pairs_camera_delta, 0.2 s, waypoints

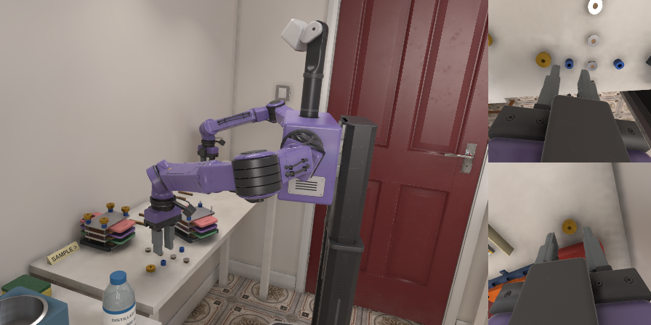R -181 38 1737, -7 96 27, -80 -21 56, 40. L -228 238 996, -6 96 27, 60 -18 78, 29. Base. Camera 566, 6 -96 -27

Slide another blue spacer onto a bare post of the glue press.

R: position x=+0 y=+0 z=+0 | L: position x=+0 y=+4 z=+1 rotation rx=-0.1 ry=-0.1 rz=+0.2 | base forward=+0 left=+0 turn_left=+0.0
